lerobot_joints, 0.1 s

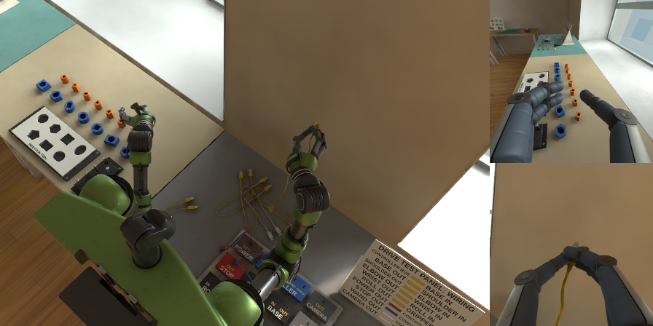R joints -4 42 129 50 -94 61, 648 -60 659, 94 31 11, 25 -88 40, 0, tips 0 -11 145, 12 -3 143, -12 11 146. L joints 39 7 126 1 -62 100, 466 639 341, 15 92 -35, 98 -19 -8, 24, tips 0 21 145, 12 -19 146, -12 -20 147. Torso joints 671. Base. Camera -120 -361 1762, 42 30 -86, 64 -77 4
{"right_j1.pos": -4.3, "right_j2.pos": 42.1, "right_j3.pos": 128.7, "right_j4.pos": 49.8, "right_j5.pos": -93.9, "right_j6.pos": 60.6, "right_grip.pos": 0, "right_thumb_x.pos": 0.0, "right_thumb_y.pos": -11.1, "right_thumb_z.pos": 145.2, "right_index_x.pos": 11.5, "right_index_y.pos": -2.5, "right_index_z.pos": 143.3, "right_middle_x.pos": -11.5, "right_middle_y.pos": 10.9, "right_middle_z.pos": 146.1, "left_j1.pos": 38.7, "left_j2.pos": 7.2, "left_j3.pos": 126.5, "left_j4.pos": 0.8, "left_j5.pos": -62.2, "left_j6.pos": 99.7, "left_grip.pos": 19, "left_thumb_x.pos": 0.0, "left_thumb_y.pos": 21.4, "left_thumb_z.pos": 145.2, "left_index_x.pos": 11.5, "left_index_y.pos": -19.4, "left_index_z.pos": 146.2, "left_middle_x.pos": -11.5, "left_middle_y.pos": -20.3, "left_middle_z.pos": 146.9, "t1.pos": 670.6, "forward.pos": 0.0, "left.pos": 0.0, "turn_left.pos": 0.0}

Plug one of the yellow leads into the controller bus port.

{"right_j1.pos": -4.3, "right_j2.pos": 42.1, "right_j3.pos": 128.7, "right_j4.pos": 49.8, "right_j5.pos": -93.9, "right_j6.pos": 60.6, "right_grip.pos": 0, "right_thumb_x.pos": 0.0, "right_thumb_y.pos": -2.2, "right_thumb_z.pos": 141.9, "right_index_x.pos": 11.5, "right_index_y.pos": -3.6, "right_index_z.pos": 142.4, "right_middle_x.pos": -11.5, "right_middle_y.pos": -3.3, "right_middle_z.pos": 140.3, "left_j1.pos": 38.7, "left_j2.pos": 7.2, "left_j3.pos": 126.5, "left_j4.pos": 0.8, "left_j5.pos": -62.2, "left_j6.pos": 99.7, "left_grip.pos": 19, "left_thumb_x.pos": 0.0, "left_thumb_y.pos": 21.4, "left_thumb_z.pos": 145.2, "left_index_x.pos": 11.5, "left_index_y.pos": -19.4, "left_index_z.pos": 146.2, "left_middle_x.pos": -11.5, "left_middle_y.pos": -20.3, "left_middle_z.pos": 146.9, "t1.pos": 670.6, "forward.pos": 0.0, "left.pos": 0.0, "turn_left.pos": 0.0}
